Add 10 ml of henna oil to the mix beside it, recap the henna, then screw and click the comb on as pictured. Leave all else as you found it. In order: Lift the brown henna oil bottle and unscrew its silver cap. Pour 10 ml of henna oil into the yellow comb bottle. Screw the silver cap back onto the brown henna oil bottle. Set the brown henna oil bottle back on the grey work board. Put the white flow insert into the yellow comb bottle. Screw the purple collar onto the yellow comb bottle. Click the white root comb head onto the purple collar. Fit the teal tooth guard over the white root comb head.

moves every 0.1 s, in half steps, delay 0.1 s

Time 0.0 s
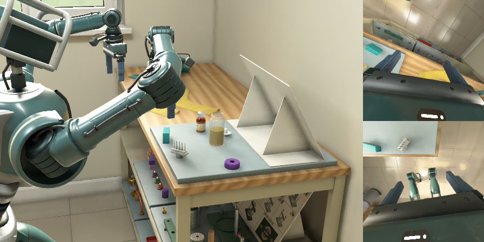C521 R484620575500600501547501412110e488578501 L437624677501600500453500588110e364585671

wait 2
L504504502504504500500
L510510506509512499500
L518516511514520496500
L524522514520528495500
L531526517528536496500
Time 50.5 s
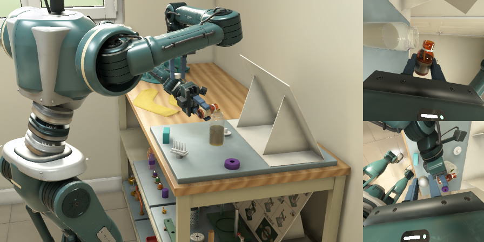C521 R495611634500600500596500529026e529558566 L522638619555522419494405470035e431584676

hold
hold
hold
hold
hold
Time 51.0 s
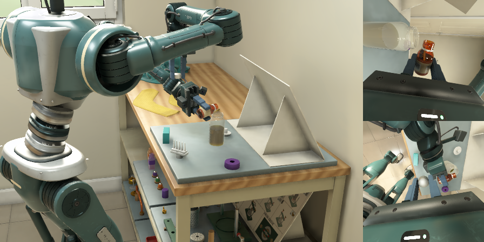C521 R495611634500600500596500529026e529558566 L522638619555522419494405470035e431584676

hold
hold
hold
hold
hold
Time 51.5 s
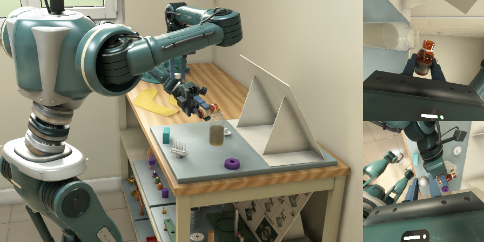C521 R495611634500600500596500529026e529558566 L522638619555522419494405470035e431584676

hold
hold
hold
hold
hold
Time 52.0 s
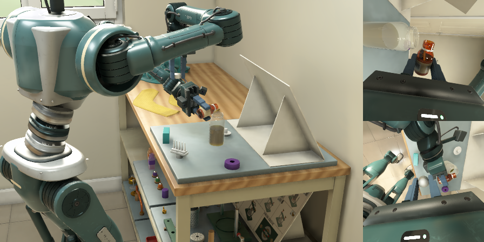C521 R495611634500600500596500529026e529558566 L522638619555522419494405470035e431584676

hold
hold
hold
hold
hold
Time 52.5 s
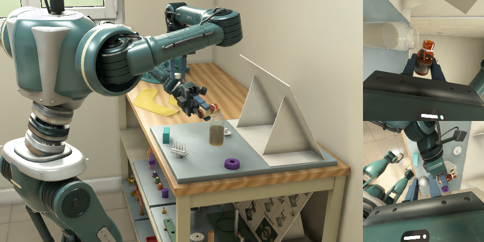C521 R495611634500600500596500529026e529558566 L522638619555522419494405470035e431584676

hold
hold
hold
hold
hold
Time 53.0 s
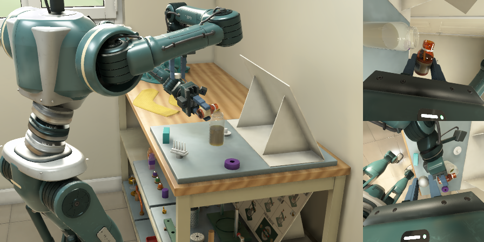C521 R495611634500600500596500529026e529558566 L522638619555522419494405470035e431584676

hold
hold
hold
hold
hold
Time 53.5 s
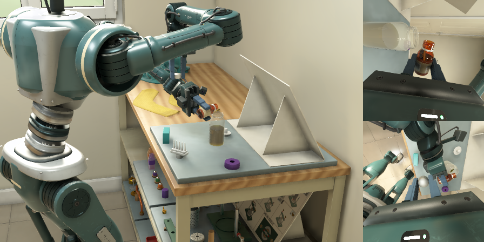C521 R495611634500600500596500529026e529558566 L522638619555522419494405470035e431584676

hold
hold
hold
hold
hold
